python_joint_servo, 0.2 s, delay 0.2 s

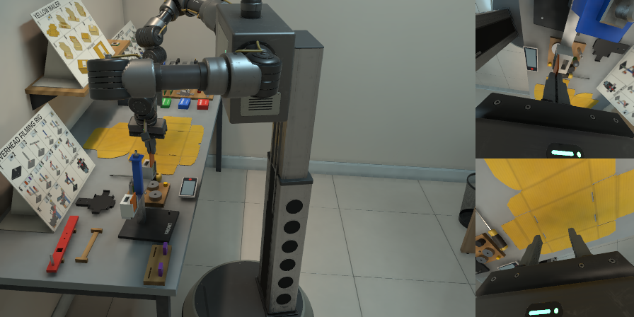R joints 98 69 -125 129 -66 -15 -13, 339 -420 188, 0 0 -100, -36 -93 0, 53. L joints 94 12 -110 123 -56 -7 -89, 365 29 232, -7 -25 -97, 96 -28 0, 2. Torso joints 862. Base. Camera 338 1418 1002, -16 -85 -50, -99 16 4
right.servo_j([1.705, 1.203, -2.183, 2.246, -1.145, -0.258, -0.234])
right.gripper.move(0.053)
left.servo_j([1.646, 0.215, -1.923, 2.151, -0.983, -0.129, -1.556])
left.gripper.move(0.002)
torso.move(0.862)
base.move(0.000, 0.000, 0.000)

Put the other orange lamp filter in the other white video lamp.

left.servo_j([1.583, 0.210, -1.953, 2.113, -0.969, -0.179, -1.605])
left.gripper.move(0.000)
